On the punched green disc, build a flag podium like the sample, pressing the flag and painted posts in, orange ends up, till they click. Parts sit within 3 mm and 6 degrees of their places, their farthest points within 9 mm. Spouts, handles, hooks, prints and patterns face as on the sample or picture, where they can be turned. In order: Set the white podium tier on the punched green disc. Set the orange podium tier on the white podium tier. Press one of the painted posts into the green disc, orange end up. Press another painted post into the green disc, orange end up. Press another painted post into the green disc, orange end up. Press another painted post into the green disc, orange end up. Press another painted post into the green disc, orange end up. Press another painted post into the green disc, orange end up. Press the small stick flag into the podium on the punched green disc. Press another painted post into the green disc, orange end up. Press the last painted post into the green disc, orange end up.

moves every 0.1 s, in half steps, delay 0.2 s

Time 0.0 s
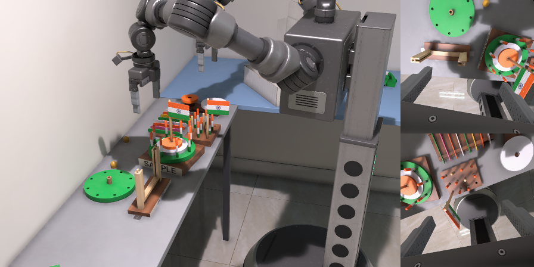C528 R500654669500600500543500590110e553554697 L450655586500600500543500590110e488573538

hold
R501506506500502500500
R503514514500506500500
R506530529500514500500
R508548545500526500500
R511564561500538500500
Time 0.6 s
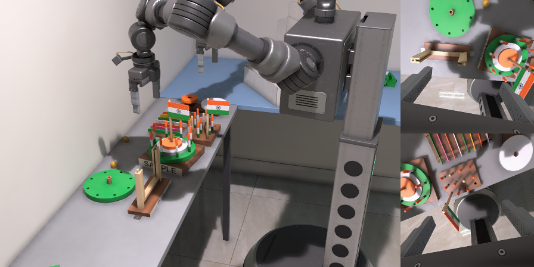C528 R500656670500600500546500589110e553554698 L450655586500600500543500590110e488573538

R511574569500548500500e474548576
R512580573500554500500e469566595
R512580575500558500500e473582607
R514580577500562500500e481586603
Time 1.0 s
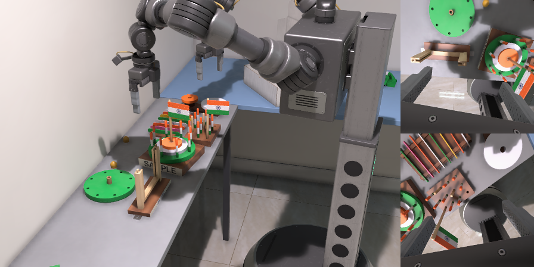C528 R502670683500600500569500572110e548561709 L450655586500600500543500590110e488573538

R514580575500562500500e487590594
R513580571502560502500e493586583
R513584569502556502500e498592578
R512582563500548500500e502584563
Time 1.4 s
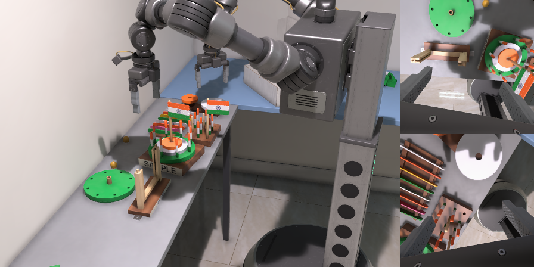C528 R505687699500600499593500536110e544578730 L450655586500600500543500590110e488573538

R510578551500540500500
R507564535500530500500
R503542516500516500500e499542516
R501522506e497528507
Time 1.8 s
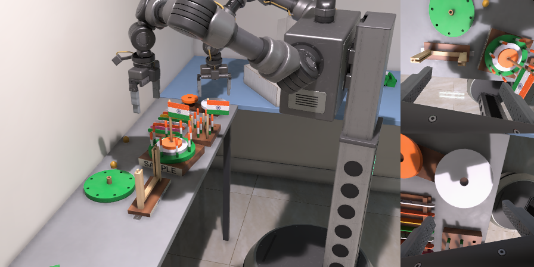C528 R507704711500600500600500503110e544596744 L450655586500600500543500590110e488573538

R500510500e498512502
Re498502498
hold
hold
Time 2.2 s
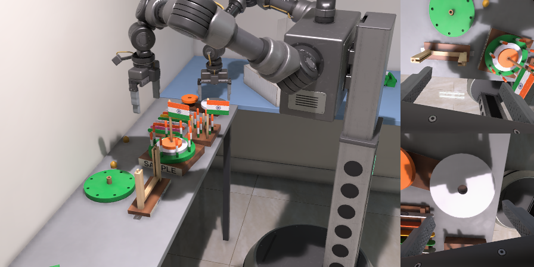C528 R507708712500600500600500498110e544602746 L450655586500600500543500590110e488573538

R500506498
R500516498
R500530498
R500540500
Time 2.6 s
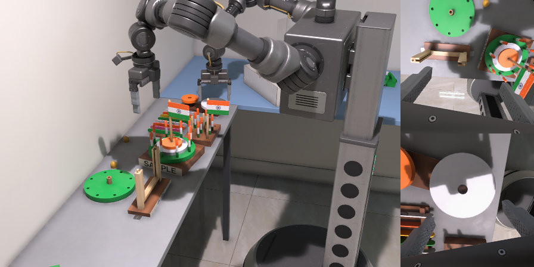C528 R507709712500600500600500498110e543602746 L450655586500600500543500590110e488573538

R501538504500502502500
R501528508e499528506
R500514508e504518509
R501504504e503512507
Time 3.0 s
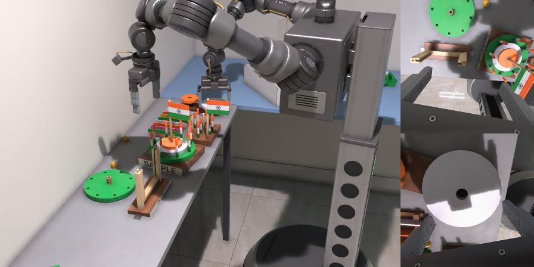C528 R507716712500600500600500498110e542608746 L450655586500600500543500590110e488573538

hold
hold
R500500500502500500494
hold
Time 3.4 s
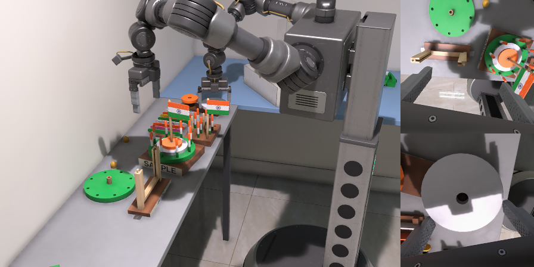C528 R507717713500600500600500498110e542610747 L450655586500600500543500590110e488573538

hold
hold
hold
hold
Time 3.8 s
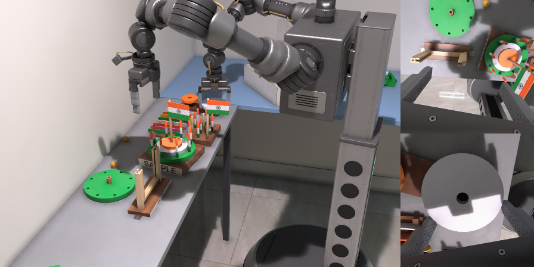C528 R507717713500600501600500498106e542610747 L450655586500600500543500590110e488573538

L500498500
R500494500 L500492500
R500484500e500484502 L502484500e500484500
R500472500e500470502 L502472500e500472500
R500460500e500460500 L500460500e500462500
R502452500e502454502 L500452500e502456502
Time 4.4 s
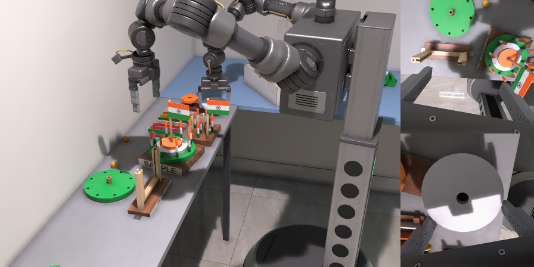C528 R507716713500600501600500498106e542609747 L450653586500600500543500590110e488571539

R500448500e502452502 L500450500e502454502
R500452500e502452502 L502452500e502454500
R500456500e500456500 L500456500e500456500
R502458500e500456500 L500456500e500456500
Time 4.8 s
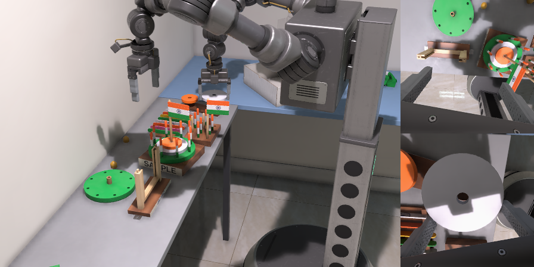C528 R507706713500600501600500498106e542600747 L450644586500600500543500590110e489563539

R502458500e500458500 L500458500e500458500
R500460500e500458500 L500460500e500458500
R500458500e500458500 L502458500e500458500
R500458500e500458500 L502458500e500458500
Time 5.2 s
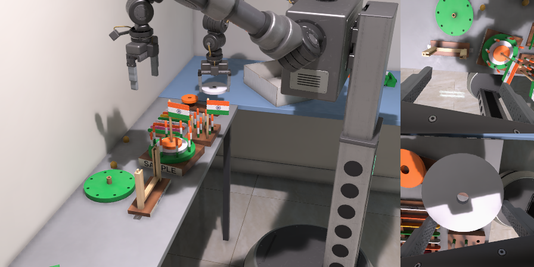C528 R507697713500600501600500498106e542591747 L450634586500600500543500590110e489553539

R500458500e500458502 L500458500e500460500
R500460500e500458502 L500460500e498460500
R500458500e500458502 L500458500e498458500
R500454500e500454502 L500454500e500454500
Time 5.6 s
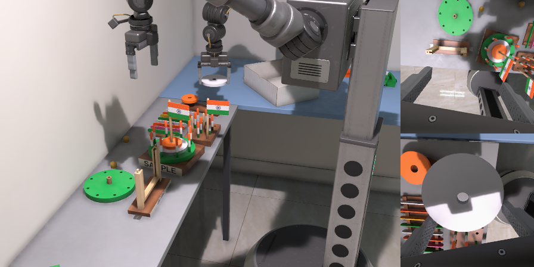C528 R507689713500600501600500498106e542582747 L450626586500600500543500590110e489545539

R500452500e500452500 L500452500e500452500
R502454500e500454500 L502454500e500454500
R502456500e500454500 L502456500e500456500
R500458500e500456500 L500458500e500458500
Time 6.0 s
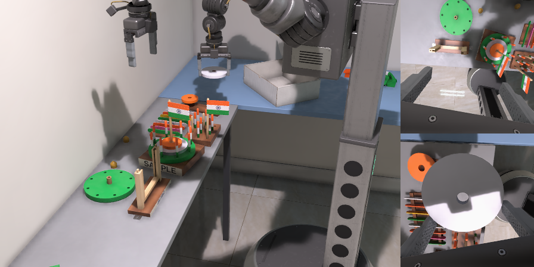C528 R507679713500600501600500498106e542573747 L450616586500600500543500590110e489535539

R500458500e500458500 L500458500e500458500
R500462500e500462500 L500462500e498460500
R500472500e498468500 L500472500e496466499
R500484500e498480500 L500484500e496480499
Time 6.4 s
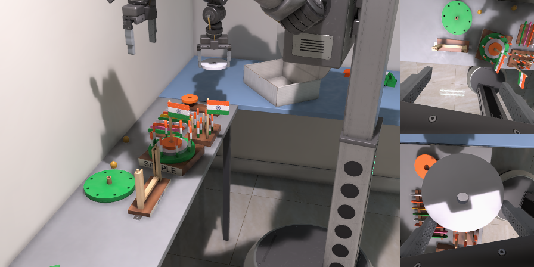C528 R507670713500600501600500498106e542563747 L450607586500600500543500590110e489526539

hold
hold
L500498502
hold
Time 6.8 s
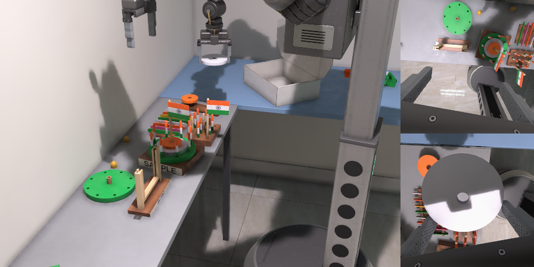C528 R507666713500600501600500498106e542559747 L450604586500600500543500590110e488522538

hold
B499500501
B493500503
B484500508
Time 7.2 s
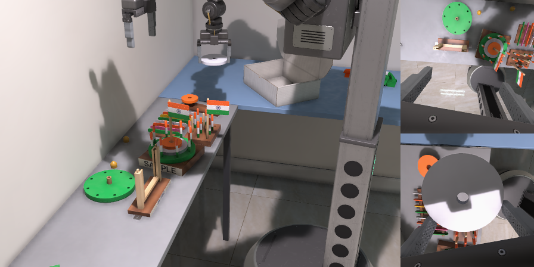C528 R507666713500600501600500498106e542559747 L450604586500600500543500590110e488522539

B474500514
R507494497 B465499519
B457499523
L507496495 B448499526
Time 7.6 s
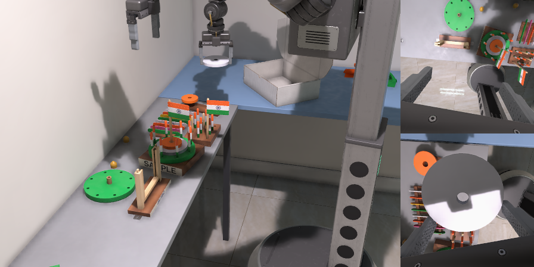C528 R510667709500600500600500500106e545559743 L455604582501600500541500591110e495522534

B442499529
B438498532
R502498500 L502498500 B433498536
B430498536
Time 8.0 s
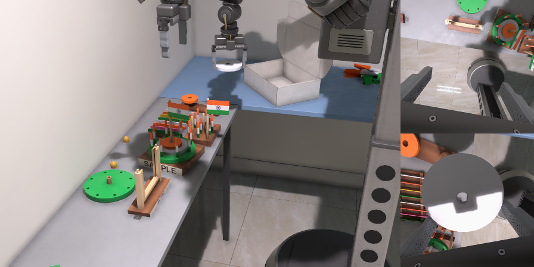C528 R523666693500600501600500507106e555559730 L479604562500600500534500594110e521522518

R502498498500498500500 L504498497 B428497536
B428497537
B428497536
B431498533
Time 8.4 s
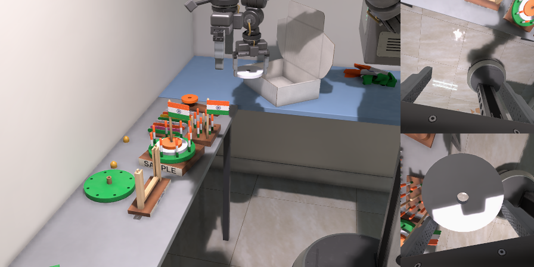C528 R543666673500600501598500518106e571559713 L513603537500600500524500597110e559522498

B436498532
B442498529
B447498527
B454499522
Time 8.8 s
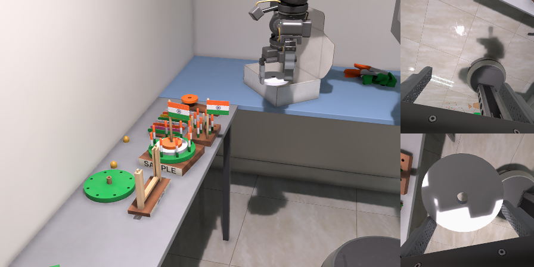C528 R565666656500600501596500528106e588559698 L549603518500600500514500599110e599522483

L496502503 B462499518
R499500504 L497500505 B472499514
B481499510
B491500504
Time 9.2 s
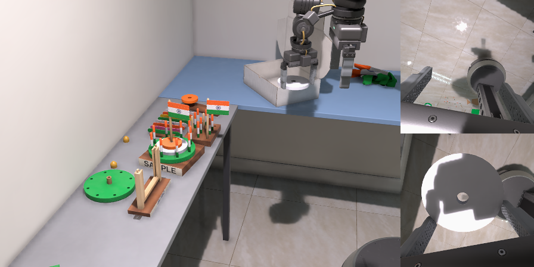C528 R581666645499600501594500535106e601559689 L575603506500600500507500600110e627522476

B500500503
B509500507
B517500514
L496502499 B526500521
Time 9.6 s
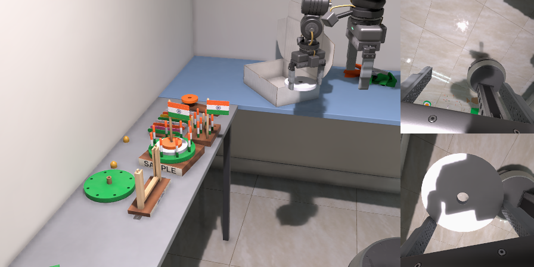C528 R586666643499600500593500537106e605559688 L582603504500600500505500600110e634522474

B533501527
R495502497 B541501533
R495502497 L497502496 B548502537
B554502539
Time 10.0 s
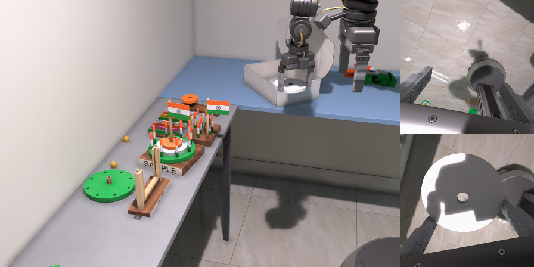C528 R574666638499600500591500541106e591559683 L576603499500600500500500600110e630522471

B559502543
B563502544
B567503548
R500500498 B569503551
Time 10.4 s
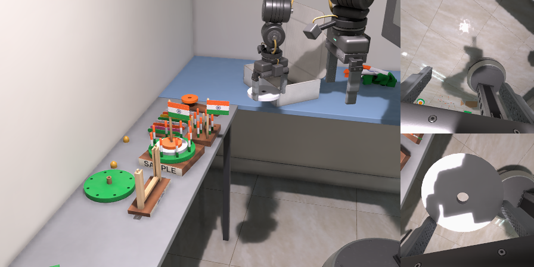C528 R548666622500600500586500551106e560559669 L566603484500600500489500599110e623522463

L499502496 B571504552
B571504551
B571504550
B570503548
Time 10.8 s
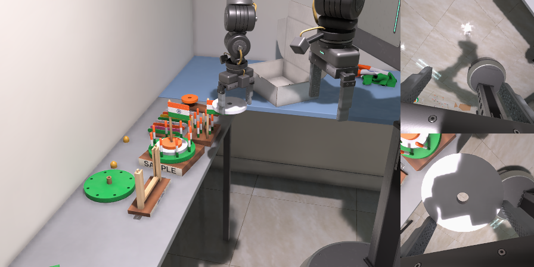C528 R517666597500600500578500563106e522559645 L555603464500600500475500597110e615522451

B569503548
B565503546
B561503544
B556503539
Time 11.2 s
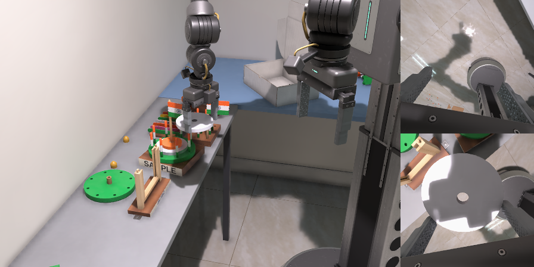C528 R489666568500600500568500574106e488559617 L546603442500600500461500592110e607522438

B551502535
B543502529
L503496506 B537501525
B528501519
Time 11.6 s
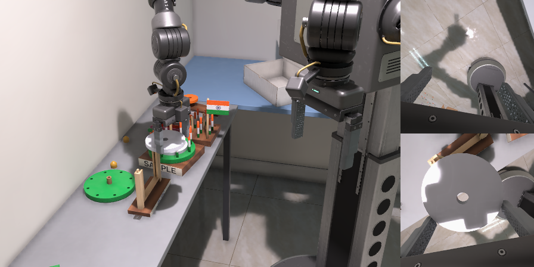C528 R470667541500600500558500581106e463559590 L542604422500600500450500587110e604522427

B520501513
R503498506 L503498506 B512501509
hold
hold
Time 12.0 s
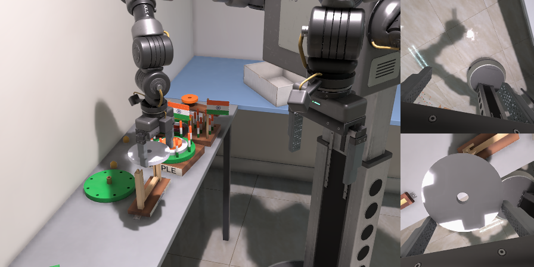C528 R461667527500600500553500585106e451559575 L540604413500600500445500583110e601522421

hold
R500498502 L500498502
hold
hold
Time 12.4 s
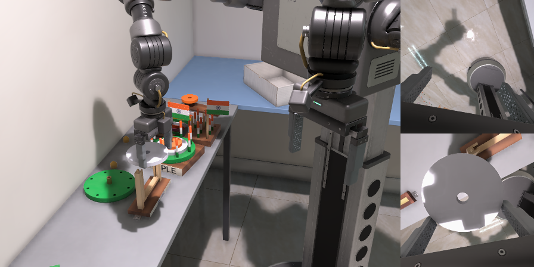C528 R461666527499600500553500585106e450559574 L540603413500600500445500583110e601522420

hold
hold
hold
hold
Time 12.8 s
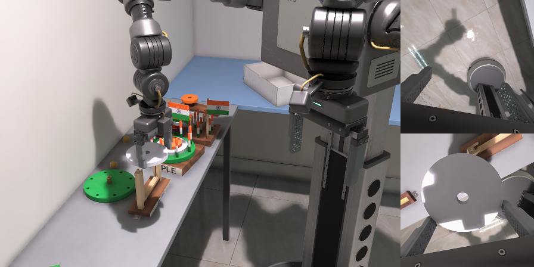C528 R461666526500600500553500585106e450559574 L540604412500600500444500583110e601522420

R492504510500502500500
R479512520500506500500
R462522538500512500500e480526546
R445530555500518500500e474540568
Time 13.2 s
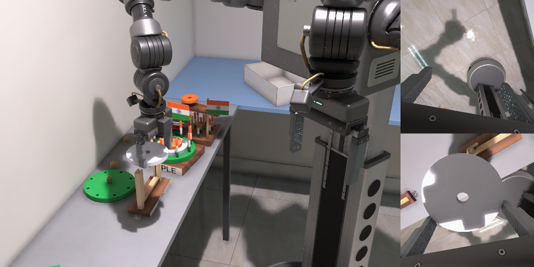C528 R460666527499600500553500585106e450559574 L541603412500600500444500583110e601522420

R434538571500526500500
R427542579500532500500
R427540577500534500500e484538576
R427540575500536500500e488546576
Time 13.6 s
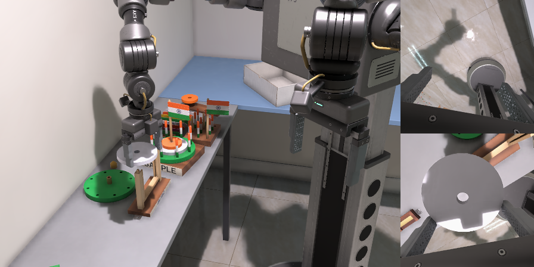C528 R450672537500600500564500577106e446566586 L541604412500600500444500583110e601522420

R425544575500538500500
R427546575500538500500
R430554572500538500500
R435564567500536500500
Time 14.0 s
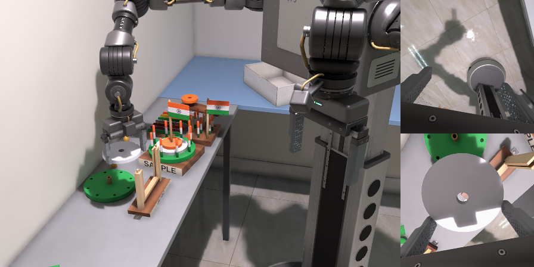C528 R435681553500600500581500558106e443575601 L541604412500600500444500583110e601522420

R444578557500534502500
R454584545498532502500
R469588530498526502500
R481584518500520500500
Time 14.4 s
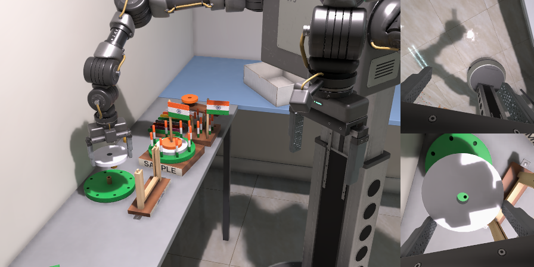C528 R421695567501600500594499535106e443585608 L540603412500600500444500583110e601522420

R493564507500512500500
R498538500500506502500
R500516498
hold
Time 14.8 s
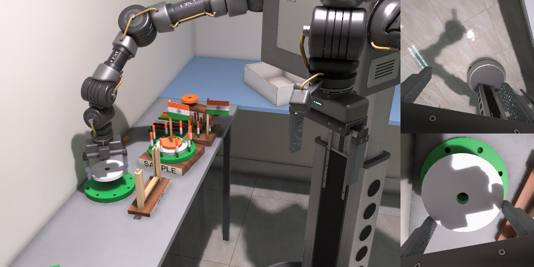C528 R416711572501600500598499520106e446598604 L540603412500600500444500583110e601522420

hold
hold
hold
R502504502
